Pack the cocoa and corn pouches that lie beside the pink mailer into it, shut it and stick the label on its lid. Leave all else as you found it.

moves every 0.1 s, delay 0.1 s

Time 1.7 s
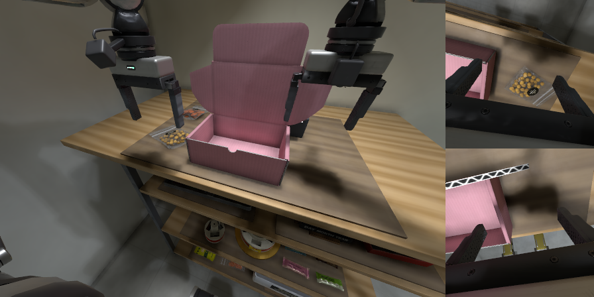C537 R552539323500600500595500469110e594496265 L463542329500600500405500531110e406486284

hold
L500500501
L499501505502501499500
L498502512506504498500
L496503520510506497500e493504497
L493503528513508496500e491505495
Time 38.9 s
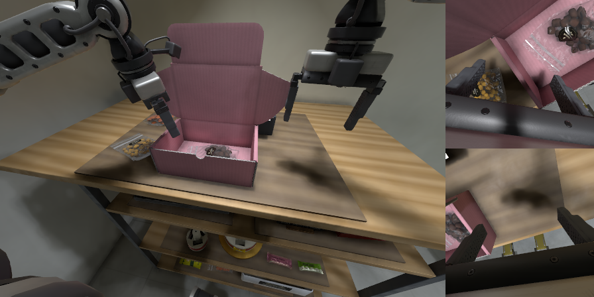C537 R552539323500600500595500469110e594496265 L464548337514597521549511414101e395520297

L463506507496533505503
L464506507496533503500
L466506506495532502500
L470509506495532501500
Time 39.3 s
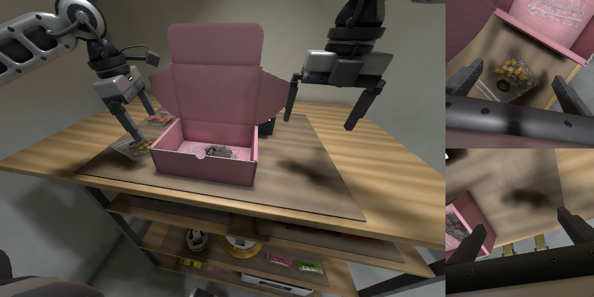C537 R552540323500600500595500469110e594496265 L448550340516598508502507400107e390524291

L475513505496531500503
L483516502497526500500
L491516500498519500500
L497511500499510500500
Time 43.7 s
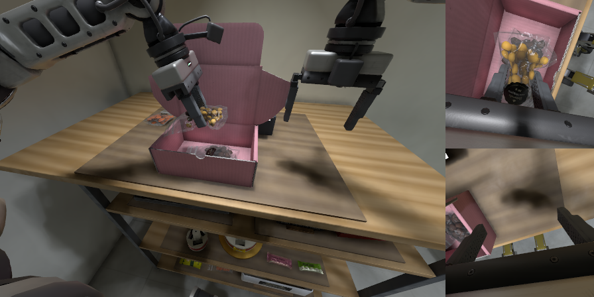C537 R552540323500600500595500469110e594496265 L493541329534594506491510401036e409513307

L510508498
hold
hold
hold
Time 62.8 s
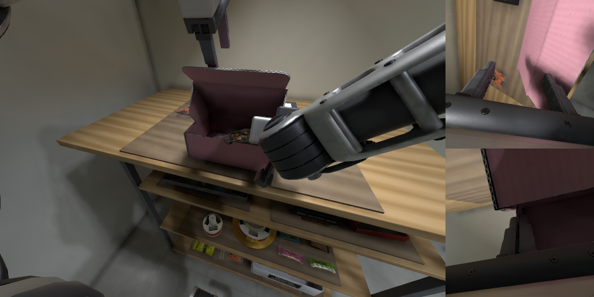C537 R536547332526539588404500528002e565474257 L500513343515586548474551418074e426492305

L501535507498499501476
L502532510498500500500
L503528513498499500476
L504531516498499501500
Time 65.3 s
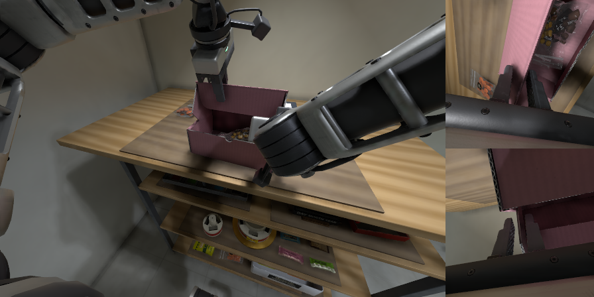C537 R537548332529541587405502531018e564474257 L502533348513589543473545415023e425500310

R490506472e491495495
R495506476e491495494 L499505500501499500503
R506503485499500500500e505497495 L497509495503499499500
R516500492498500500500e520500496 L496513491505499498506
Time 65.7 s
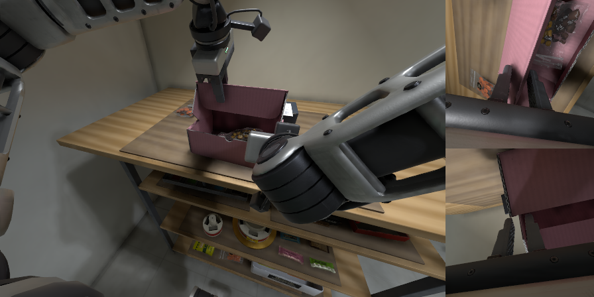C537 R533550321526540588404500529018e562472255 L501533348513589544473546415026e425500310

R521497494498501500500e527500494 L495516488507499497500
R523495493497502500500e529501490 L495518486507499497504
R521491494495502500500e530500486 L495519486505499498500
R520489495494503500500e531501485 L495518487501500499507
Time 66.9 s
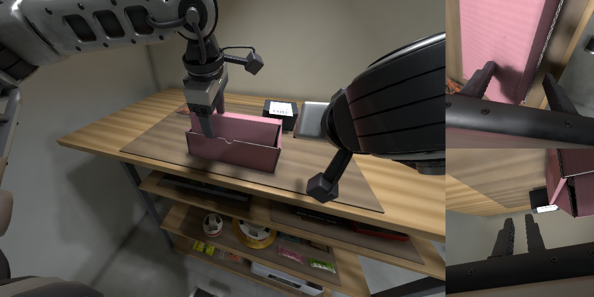C537 R551540315534556576407507536018e588473243 L497546334508596528472530409076e422503310

R503496500498501500500 L497510492487500504500
R503497500499501500500 L498516493490500503500
L498518495494500502500
L499516497
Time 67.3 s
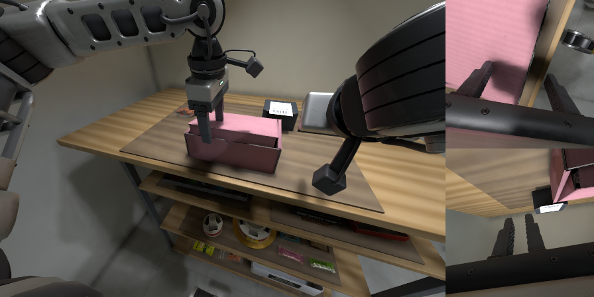C537 R552538314535559573408508538018e589473242 L496550331503599510471511405080e424505312

L499509499
hold
hold
hold
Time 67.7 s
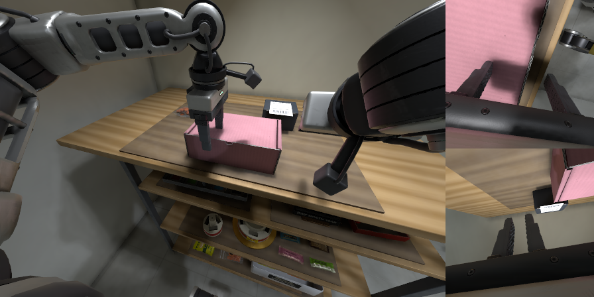C537 R552538314535558573408508538018e589473241 L496554330503600509471509405080e424507313

L500501500
R499499500
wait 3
L499495500
L497488501500498499492
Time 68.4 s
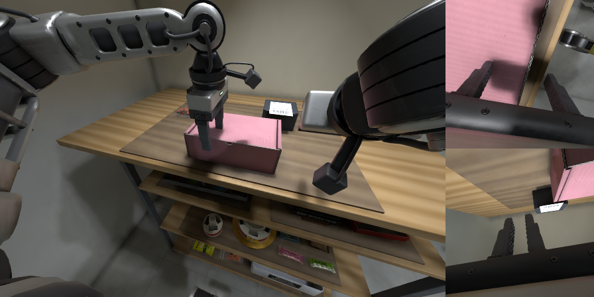C537 R552537314535558573408508538018e589473241 L496554330503600508471509405080e424507313

L489478503503494497500
L479473505506490495480e476492485
L469474507508485492500
L463479509509482489488
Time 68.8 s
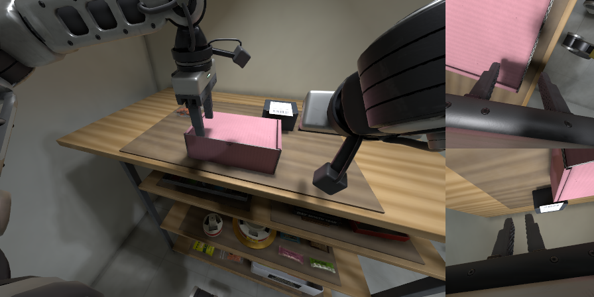C537 R552537314535558573408508538018e589473241 L489544331507599515482516403060e418505309

L461485510509481488500
L460488510509481487487
L460490510508481486500
L460493510507482485491
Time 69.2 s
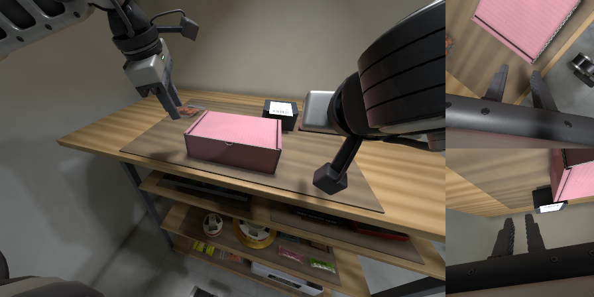C537 R552537314535559573408508538018e589473241 L472537336519593532514530406035e400511298

L464495509507484486500
L470496507505486488500
L483498504503492493500
L494499502
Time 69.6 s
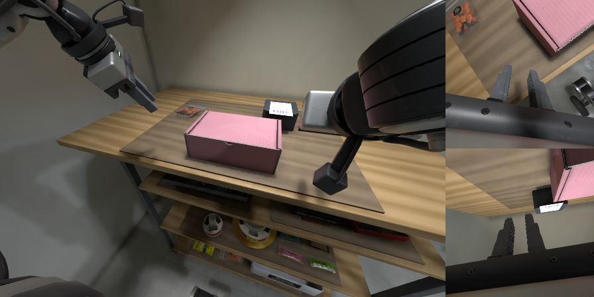C537 R552537314535559573408508538018e589473241 L458535339528585545541532415026e387522286

hold
hold
R503501506499498505500
R507503514498495510500
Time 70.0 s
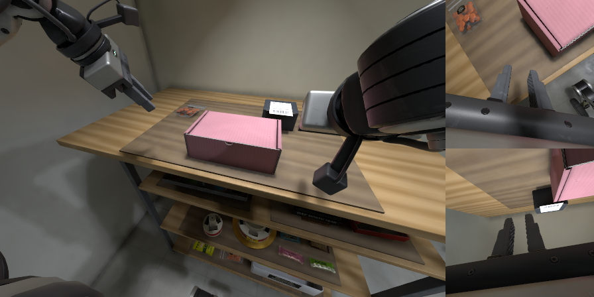C537 R552538314534559573408508537018e589473241 L457535339528584546542532415026e386523284

R511504521497493516500
R512504525497491521503e540528491
R512503526497490523500
R512503525497491522500
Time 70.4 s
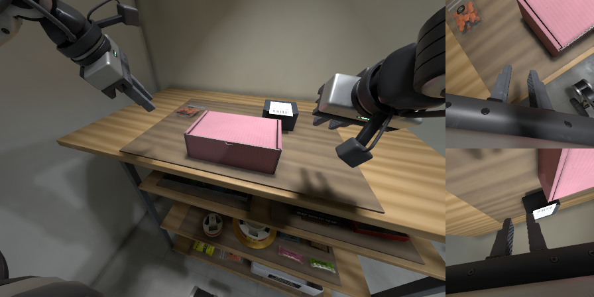C537 R557539324509568573405484527021e603482239 L457535339528585546542532415026e386523284

R511502525497491522500
R510501525498491523500
R510501524498491523500
R510501524498491522503
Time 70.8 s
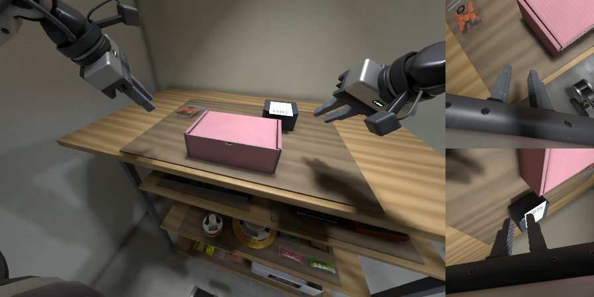C537 R561540335476569568413454516021e615497238 L457535339528585546542532415026e386523284

R510501524498491522500
R509501523497491523500
R508500521497491523500
R506500521498491523500
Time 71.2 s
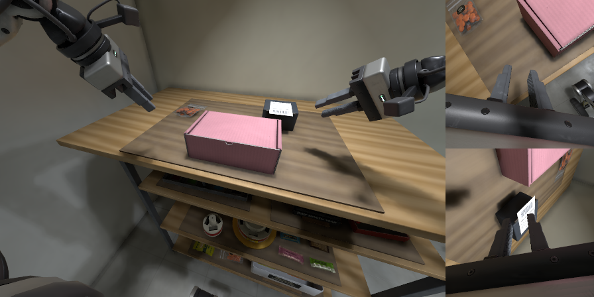C537 R566540345446558560432427509024e620512243 L457535339528585546542532415026e386523284

R506501520498491524500
R505502519498491524500
R503503519497491523500
R501504517497492522500
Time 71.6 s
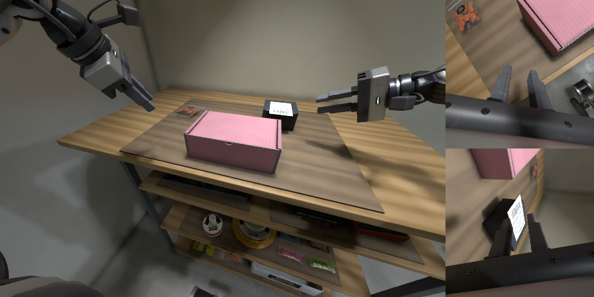C537 R568541354421537549460408505024e618527253 L457535339528585546542532415026e386523284

R498507514497493519500
R496508510498495515500
R496505505499497509500
R499502501
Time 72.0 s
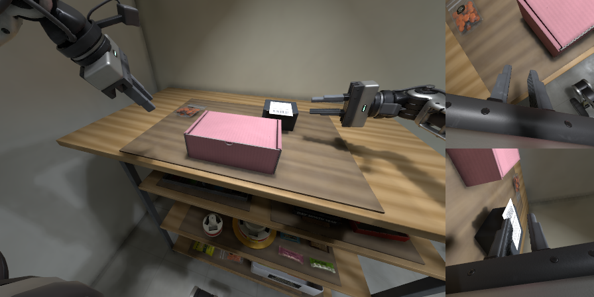C537 R567544359410516540485401506024e610537265 L457535339528585546542532415026e386523284

hold
hold
R494513504
R488524508
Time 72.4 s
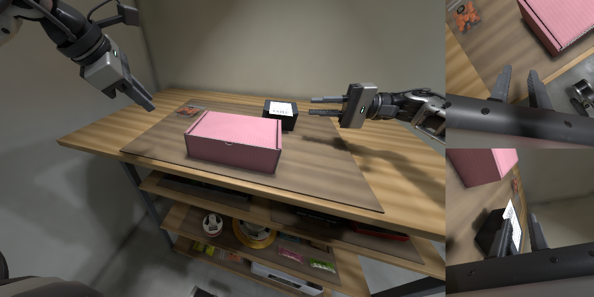C537 R567544359409515539486401506024e609538266 L457535339528585546542532415026e386523284

R481525511
R478516512
R479510510
R485505507
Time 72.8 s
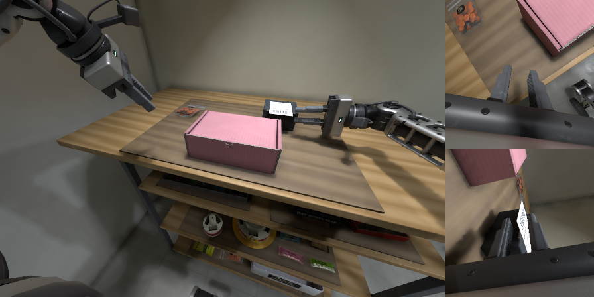C537 R558553364409515539486401506024e604543269 L457535339528585546542532415026e386523284

R491502504
R495501502500500500476
R497501502
R498500501
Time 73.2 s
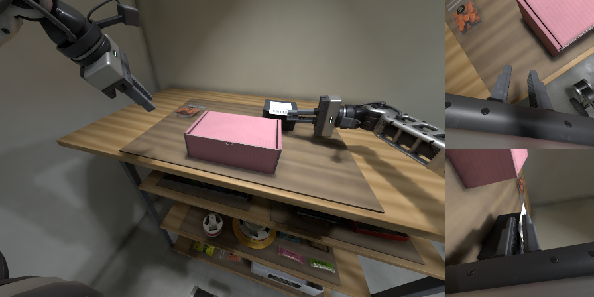C537 R555554365409515539486401506000e602543271 L457535339528585546542532415026e386523284

R498502501
L500501500
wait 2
R498497502
R498491502
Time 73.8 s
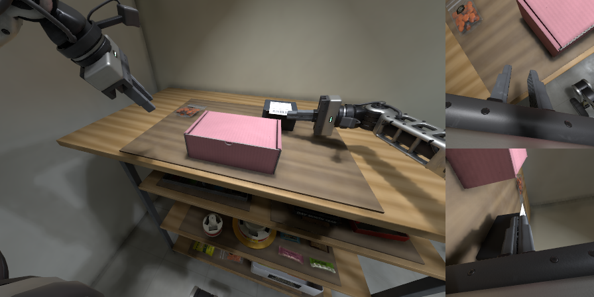C537 R555554365409515539486401505000e601543272 L457535339528585546542532415026e386523284

R499484504
R500481504
R502480504
R502480505
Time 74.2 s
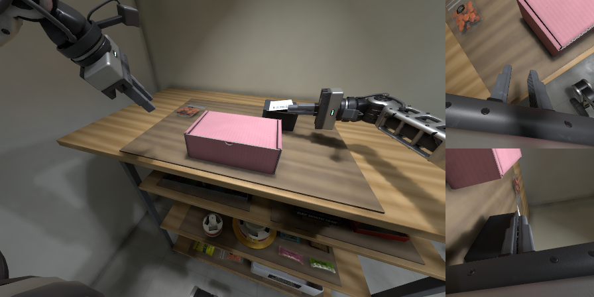C537 R554548366409515539486401506000e600540273 L457535339528585546542532415026e386523284

R501480505
R500480505 L502500501
R497482502499500499500 L515499506498497498500
R490484498499499499500 L529498511497495496503
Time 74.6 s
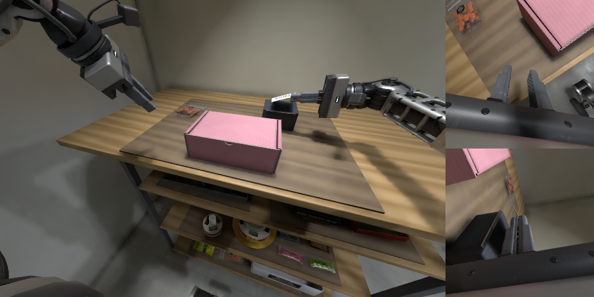C537 R555539369409516539486401506000e597535275 L457535339528585546542532415026e386523285

R483488490499499499500 L535497512497494495500e518480520
R475490481499499499500e521492484 L532498511497494495500e519481518
R469493474499499499500 L529498509497495495500
R467496471499499499500 L528499509497495496500
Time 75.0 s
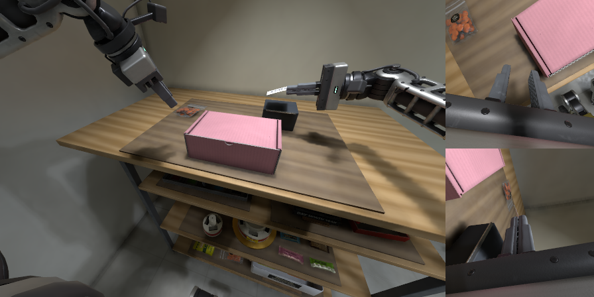C537 R548534364409518538484402507000e602532272 L471534344530585544551525417029e393515293

R466498469499499499500 L527498509497495496500
R465498467499499499500 L526498508497495496503
R465498466 L525498508497496496500
R466498466 L525498509497496496500
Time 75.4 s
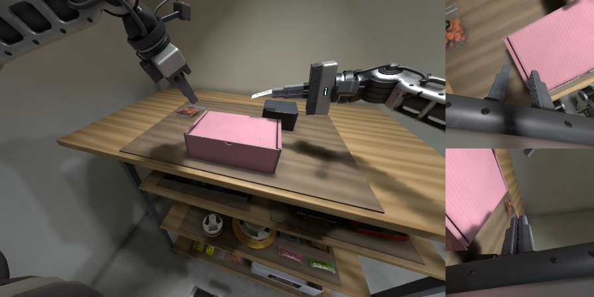C537 R533532351409520537482402509000e610529265 L482534348531585542558518420032e402511300

R467500466 L526499509497495495500
R467500466501500500500 L528499509497494495500
R470501468501501500500 L531499509497494495500e524489511
R475502472 L532499509496494495503
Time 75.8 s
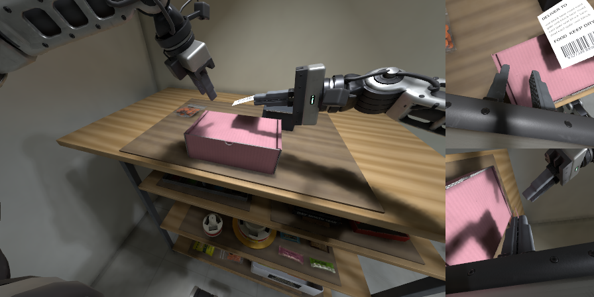C537 R519532336409520537482402508000e614526260 L494533352534585540565510424032e411507306

R484504482 L527499508496495496500
R492505492501500500500 L521499507497496497500
R497503497 L512500504
R499502499500500500500 L504500501500499499500
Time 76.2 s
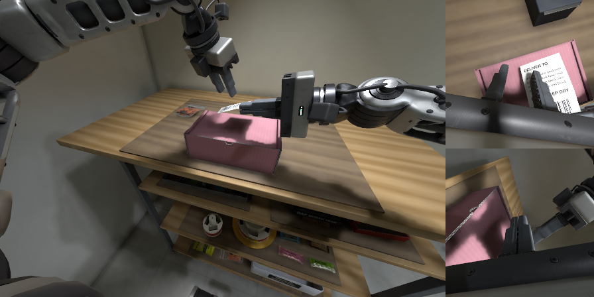C537 R511533328410519538482402507000e614523258 L506533355536585538571502429035e421504310

hold
hold
hold
hold
R500506500 L503503499
